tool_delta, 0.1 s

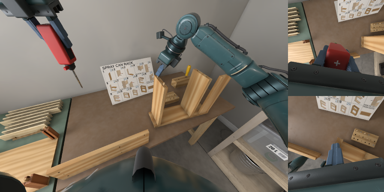R 72 228 420, -32 91 25, 59 -1 81, 0. L -263 76 331, 0 96 26, 100 0 1, 42. Base. Head 0 42. Camera 570, 0 67 74, 100 0 0

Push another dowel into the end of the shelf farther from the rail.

R497501506501497500519 L503500500500500500490 B500500500
